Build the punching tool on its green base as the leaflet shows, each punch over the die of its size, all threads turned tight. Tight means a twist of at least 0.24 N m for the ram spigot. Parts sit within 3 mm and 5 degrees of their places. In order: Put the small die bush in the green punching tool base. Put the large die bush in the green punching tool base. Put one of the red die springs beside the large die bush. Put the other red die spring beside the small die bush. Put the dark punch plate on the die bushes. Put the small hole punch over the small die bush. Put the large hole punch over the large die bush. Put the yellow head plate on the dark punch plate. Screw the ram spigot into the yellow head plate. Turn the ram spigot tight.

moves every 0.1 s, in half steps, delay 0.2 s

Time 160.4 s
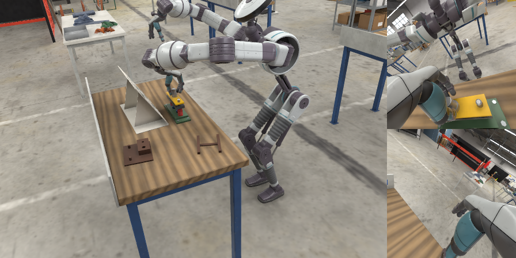C531 R426640794500600499436501577119t521486652i530630654m506630655e506618865 L458686668501600496438498421030t515469653i534418654m509419654e529611589

L504498501503390503500t504499500e592448450
L502496501503398503500t502500500e582428473
L502498501503408503500t501500500
L501498502501422504500e552400523
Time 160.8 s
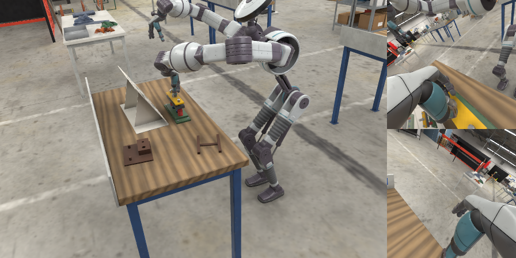C531 R426640794500600499436501577119t521486652i530630654m506630655e506618865 L459686668504600498515498401027t521466653i534418654m509419654e546600580

L502500499501440504500m500501500
L502500499501450502500
L501500498501454502500
L501500498499456502500m500503499e510406574
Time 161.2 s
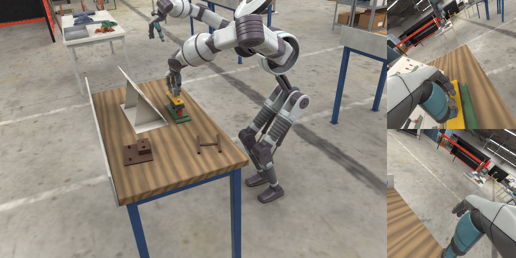C531 R426640794500600499436501577119t521486652i530630654m506630655e506618865 L459686669503600501563499423028t521466653i534418654m509417655e554580587

L503498497499460502500m500504499e507436556
L504500499498476501500m500505499e506468528
L503500497498492501500m500506498
Lm500507498
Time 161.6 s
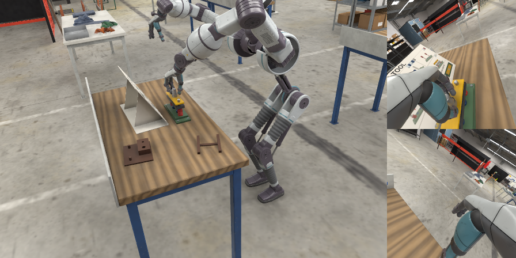C531 R426640795500600499436501577119t521486652i530630654m506630655e506618865 L459685669502600502584499445029t521466653i534418654m509415656e555568597

Lm499508498
hold
Lm499509497
Lm499509497
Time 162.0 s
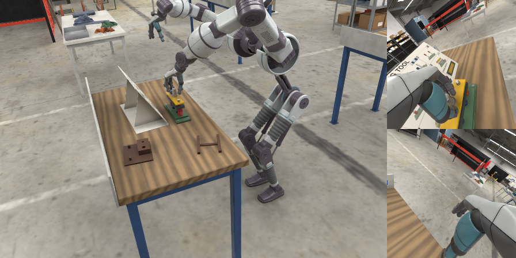C531 R426640794500600499436501577119t521486652i530630654m506630655e506618865 L459685669502600502584499446029t521466653i534418654m509415656e555567598

Lm499510496
Lm499508497
L504502499500506500500t500497500i500503500m500504498e502528470
L504502499500516500500t500496500i500504500m500502499e504568432
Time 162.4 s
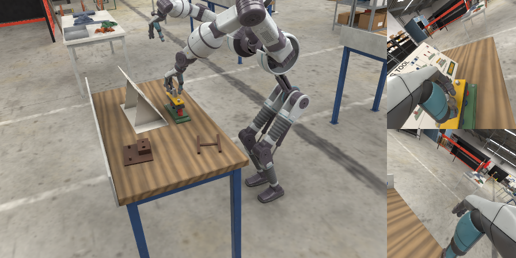C531 R426640794500600499436501577119t521486652i530630654m506630655e506618865 L459685669502600502584499446028t521466653i534418654m509416655e555567598

L503502497500532500500i500504500
L503500497500546500500t500497500i500504500m500501499
L501500498500560500500t500497500i500504500
L502500499500570500500t500497500i500504500m500501499e475626447
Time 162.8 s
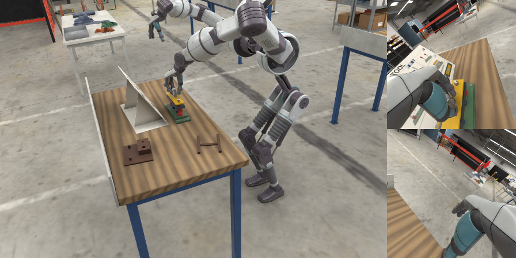C531 R426640794500600499436501577119t521486652i530630654m506630655e506618865 L459686669502600501574499433023t521462653i534422654m509416655e555587582

L502502501502574499500t500497500i500504500m500501500
L501502502501582498500t500497500i500504500e449590495
L500502500501592498500t500497500i500505500m500499500e431574519
L499500502501602498500t500497500i500505500m500499500e418558539
